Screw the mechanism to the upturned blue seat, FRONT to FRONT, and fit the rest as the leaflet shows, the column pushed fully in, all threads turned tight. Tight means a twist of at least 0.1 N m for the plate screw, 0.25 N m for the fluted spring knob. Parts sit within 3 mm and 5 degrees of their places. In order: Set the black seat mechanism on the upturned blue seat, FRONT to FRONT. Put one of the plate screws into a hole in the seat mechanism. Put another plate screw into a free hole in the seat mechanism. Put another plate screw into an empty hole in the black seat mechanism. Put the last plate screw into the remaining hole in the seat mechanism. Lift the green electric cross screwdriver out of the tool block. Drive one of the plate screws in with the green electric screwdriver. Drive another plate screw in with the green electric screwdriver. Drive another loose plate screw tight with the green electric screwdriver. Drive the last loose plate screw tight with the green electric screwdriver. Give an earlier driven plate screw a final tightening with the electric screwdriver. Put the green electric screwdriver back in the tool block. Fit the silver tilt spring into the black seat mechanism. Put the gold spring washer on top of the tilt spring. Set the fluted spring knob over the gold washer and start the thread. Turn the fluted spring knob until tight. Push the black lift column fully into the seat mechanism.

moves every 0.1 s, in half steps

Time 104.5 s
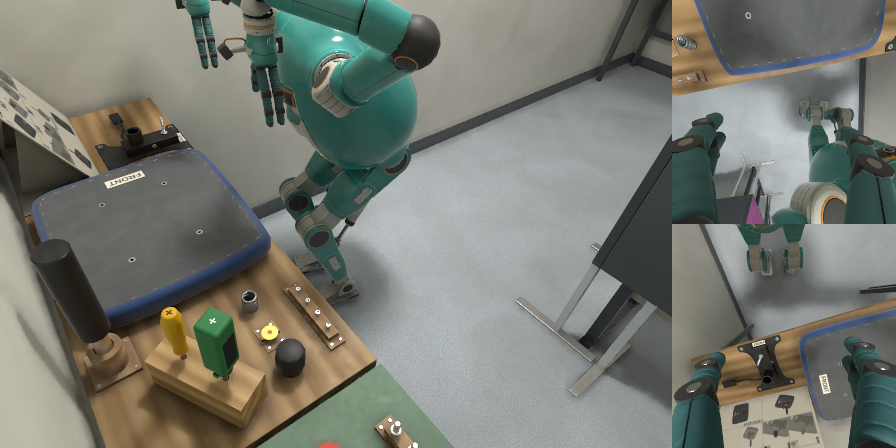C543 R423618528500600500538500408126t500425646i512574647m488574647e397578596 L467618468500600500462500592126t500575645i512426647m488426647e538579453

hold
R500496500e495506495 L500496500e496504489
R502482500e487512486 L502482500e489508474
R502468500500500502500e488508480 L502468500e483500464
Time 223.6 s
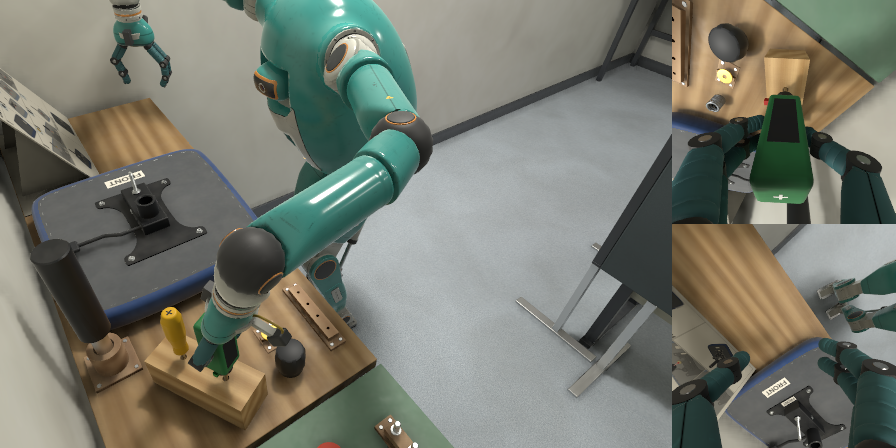C543 R385634521500600501600500503075t500453645i512546647m488546646e379583595 L464648341470594516456502410035t500526645i512473646m488474646e527592390

hold
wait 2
L500500500t500476491i500521493m500522492
Lt500492498i500507498m500508498
Lt500501500i500499500m500499500
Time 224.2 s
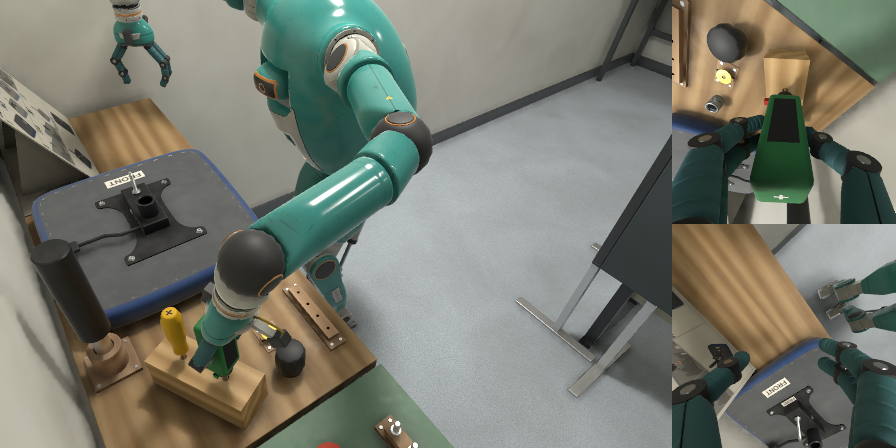C543 R385634521500600501600500503075t500453645i512546647m488546646e379583595 L463648341470594516456502410036t500527645i512473646m488473646e527592390

Lt500502500i500498500m500498500
Lt500502500i500497500m500497500
L500494502t500503500i500496500m500496500
L500476502t500509500i500492500m500492500
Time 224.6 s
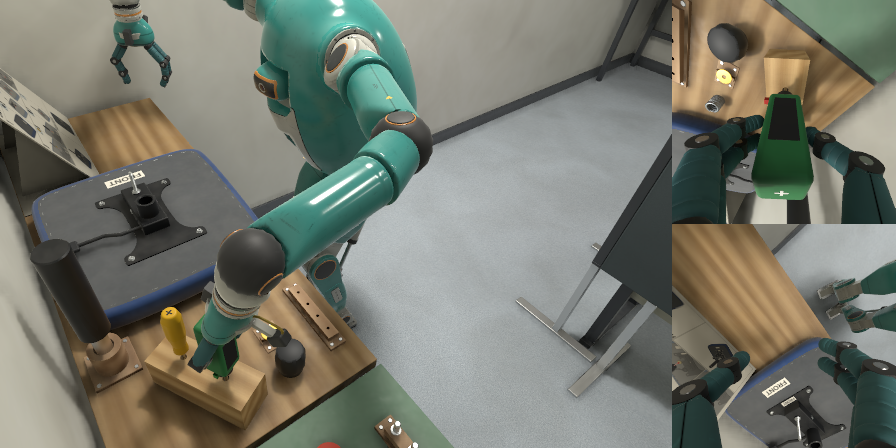C543 R385634521500600501600500503075t500453645i512546647m488546646e379583595 L463648341470594516456502410043t500530645i512470646m488470647e527592390

L500452500t500508500
L502430500
L501420504i500498500
L490432524499498496500
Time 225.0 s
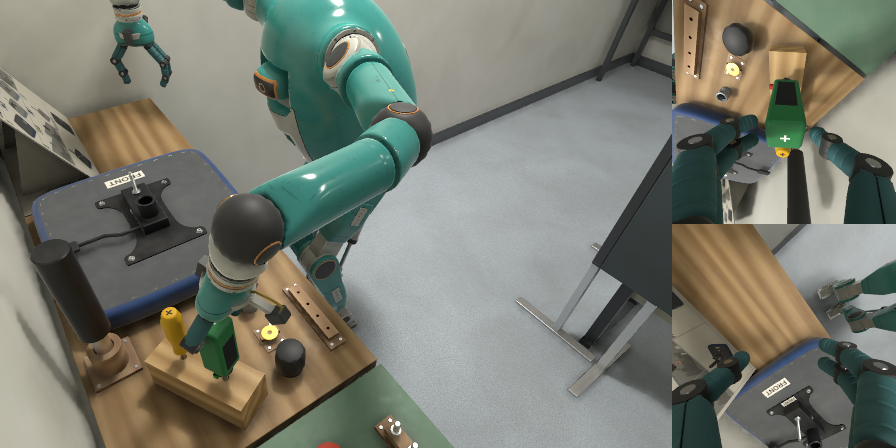C543 R385634521500600501600500503075t500453645i512546647m488546646e379583595 L464634341470594516456502410057t500537645i512464646m488464647e526588391

L481452548497496494500
L479478573494494491500
L484504590494492489500
L493526595496492489500
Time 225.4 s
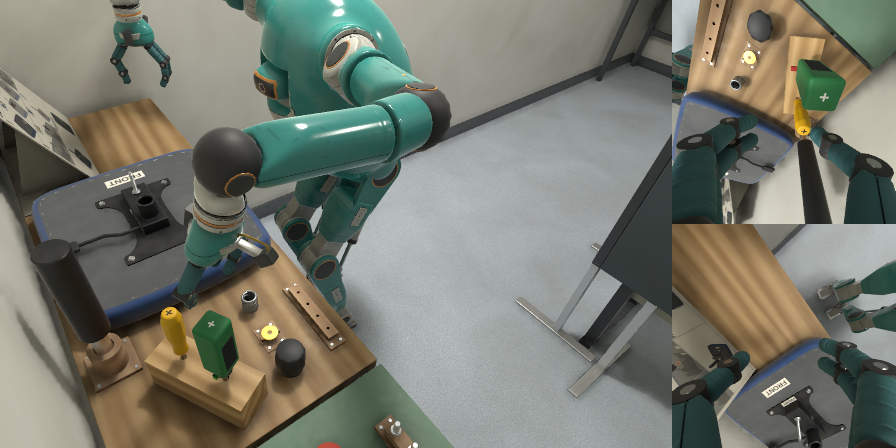C543 R385634521500600501600500503075t500453645i512546647m488546646e379583595 L460628356476596511461500408057t500538645i512464646m488463647e534581394

L501542591495492487500
L505556582495492487500
L508564576498492488500
L511570567498490488500
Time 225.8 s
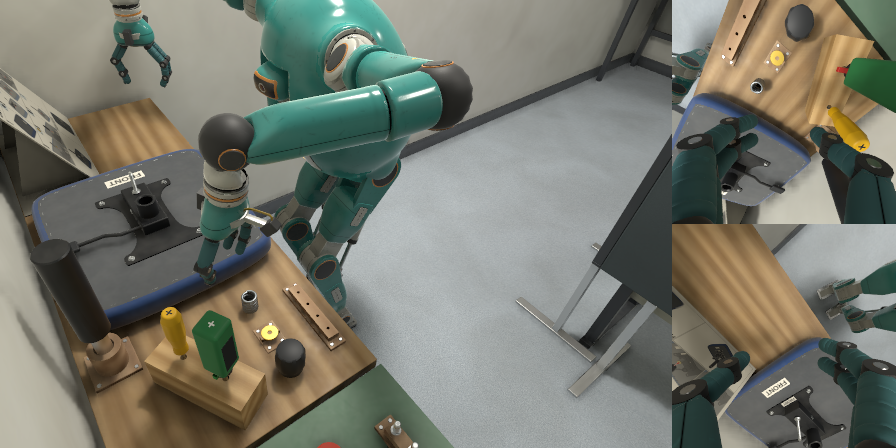C543 R385634521500600501600500503075t500453645i512546647m488546646e379583595 L461640375485599505467500406057t500538645i512464646m488463647e539575398

L513578559495490487500
L514584550495492487500
L512586541498492488500
L507582527498494488500
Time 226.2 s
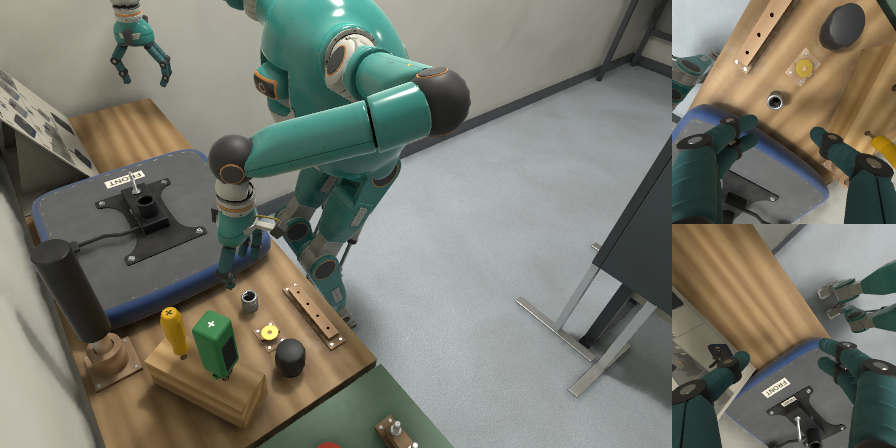C543 R385634521500600501600500503075t500453645i512546647m488546646e379583595 L464658386494600501474500404057t500538645i512464646m488463647e538579396

L505574517498494488500
L504560509497496493500e481530487
L503548506497498496500e486518492
L498526502
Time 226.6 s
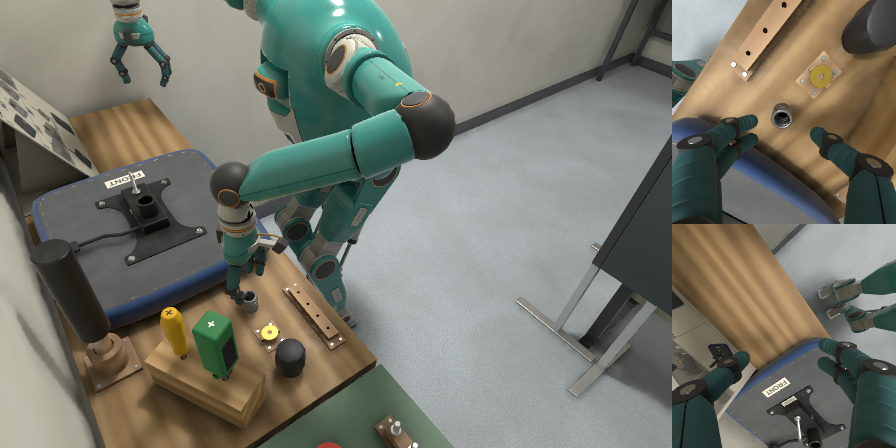C543 R385634521500600501600500503075t500453645i512546647m488546646e379583595 L465672388500600499476499403057t500538645i512464646m488463647e534586393

hold
hold
hold
L502516500t500496500i500504500m500504500
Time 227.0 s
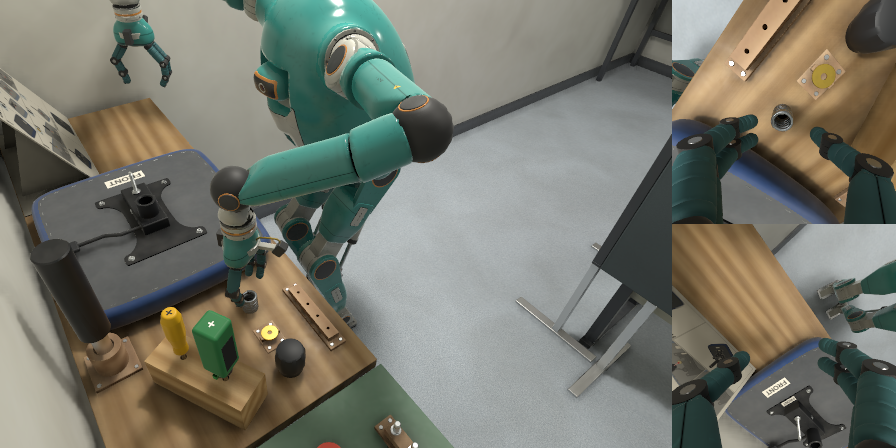C543 R385634521500600501600500503075t500453645i512546647m488546646e379583595 L464673389500600499476499403057t500538645i512464646m488463647e534587393

L500532500t500495500i500505500m500505500
L498536500m500505500
L498530500t500495500i500505500m500505500
L500524500t500496500i500505500m500505500
